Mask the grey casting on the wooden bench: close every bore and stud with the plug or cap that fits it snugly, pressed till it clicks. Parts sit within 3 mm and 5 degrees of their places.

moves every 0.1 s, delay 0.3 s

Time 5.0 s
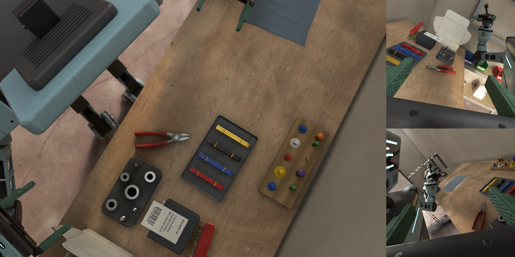C579 R423683243578507562556538426110e360752230 L517709364460510409410479537110e495763438

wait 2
L499500498500503500500e502496503
L498501496500507501500e504490507
L498502494500510502500e507484511
L499503492499513504500e510478514
L501504491499514506500e512472516
L504506489498514508500e514468516
L508509487498512510500e515464514
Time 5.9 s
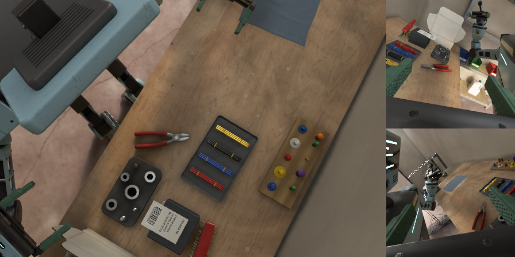C579 R423683243578507562556538426110e360752230 L516710362450509414415477547110e498756443

L513513486499508512500e516462511
L517517486500504513500e515462509
L519520486500501512500e516462505
L521522488501498511500e515466501
L521523490503495509500e513470499
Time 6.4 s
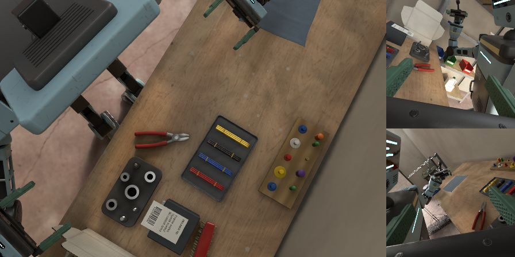C579 R423683243578507562556538426110e360752230 L520715355432496426432464564110e506737449

L518522492503494507500e510476498
L514518494503495504500e508482497
L510513497502497502500e506488497
L505507499501498501500e503493499
Le500497501
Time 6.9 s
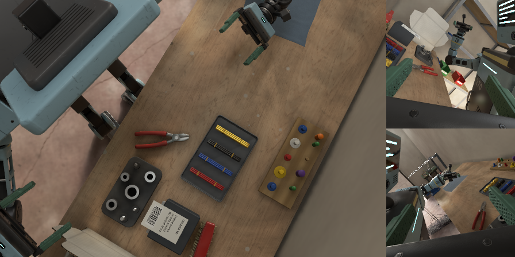C579 R423683243578507562556538426110e360752230 L530727350438487422436451559110e513722449

L500500500
hold
hold
Le498507500
Le496515500
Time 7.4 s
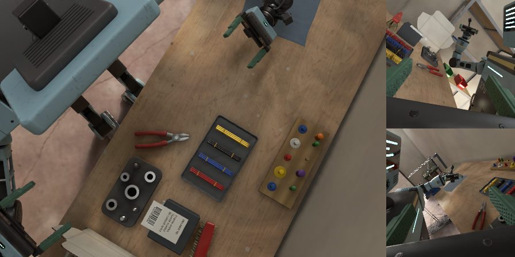C579 R423683243578507562556538426110e360752230 L532730350440488421435450557110e513720448

Le494521500
Le494523499
Le494525497
hold
hold
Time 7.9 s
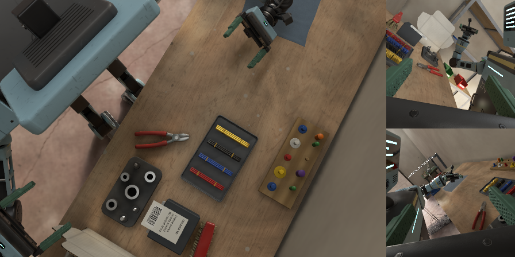C579 R423683243578507562556538426110e360752230 L532730350440488421435450557110e511728448

hold
L506500486503497498460
L511500471507493497460e513489491
L514499461510490495460
L516500458512488494464e515489487
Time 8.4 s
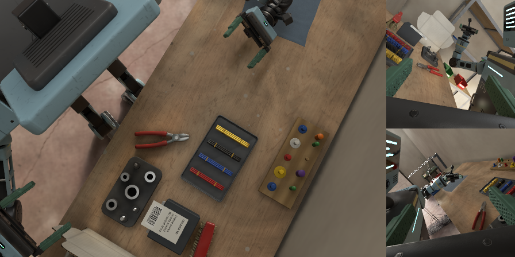C579 R423683243578507562556538426110e360752230 L533730347442490419433449555106e512730447

L516500459513487494500e514493486
L515500461513487494500e514496484
L514500464513487493500e513495485
L514500465513486493500e513497483
L514500466513486494500
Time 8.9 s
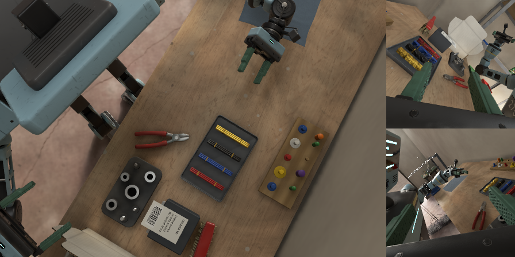C579 R423683243578507562556538426110e360752230 L541730327459513410420448529056e520726440

L513500467513486494500
L513500468513486493500
L513500468513487493500
L513500467513487494500
L513501467513486494500
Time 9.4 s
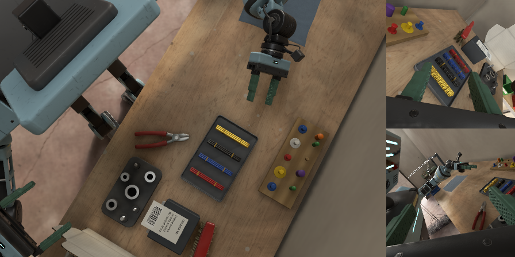C579 R423683243578507562556538426110e360752230 L549730309485539409411456496056e527725428

L513501467513486493500
L514500467513486493500
L514500466513486494500
L515500464513487494500
L515501462513487493500
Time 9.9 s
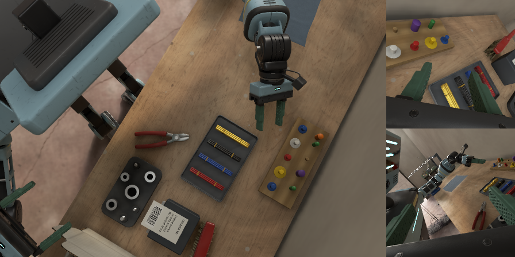C579 R423683243578507562556538426110e360752230 L556730291512559420411471465056e535724406

L516503460513487493500
L516509458513487494500
L516516458511488494500
L512522470508491496500
L506524484504495498500
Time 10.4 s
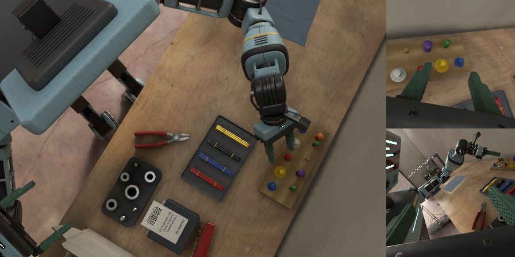C579 R423683243578507562556538426110e360752230 L565731271536573442420492440056e536718374

L503516495
hold
hold
hold
hold
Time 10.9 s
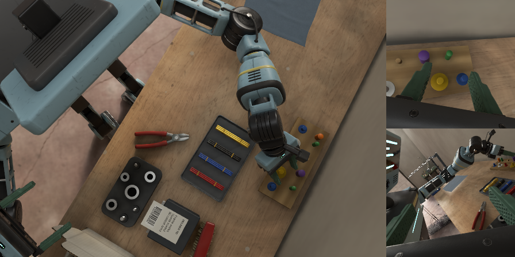C579 R423683243578507562556538426110e360752230 L568739263544575451425500434056e533719363

L503507502500500500476
L505515503
L505522504
L504525503
L503525502
L501522500
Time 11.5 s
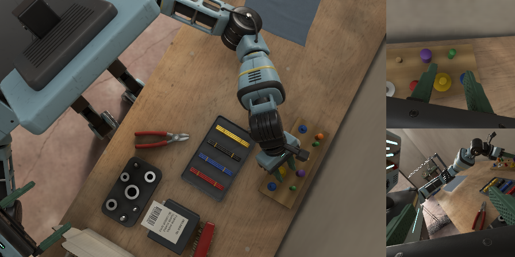C579 R423683243578507562556538426110e360752230 L570745263543576451425500434032e533722364

L500517500
L500511500
L500506500
hold
hold
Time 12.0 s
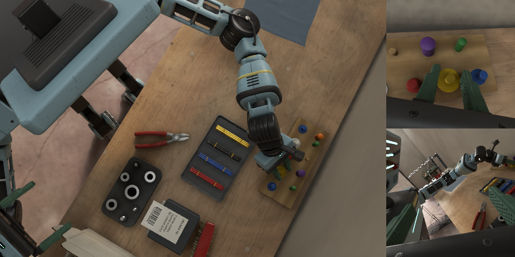C579 R423683243578507562556538426110e360752230 L571756264543576451425500434032e532727365

L500499500500500500468
hold
hold
hold
L500498500
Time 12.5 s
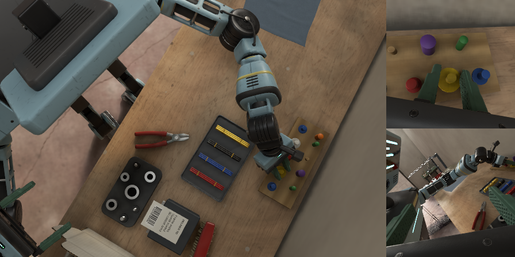C579 R423683243578507562556538426110e360752230 L571756264544575451425500434015e532727365

L499486500
L497473500
L486463499500502500500
L474462497501504500500
L462469495501506500500
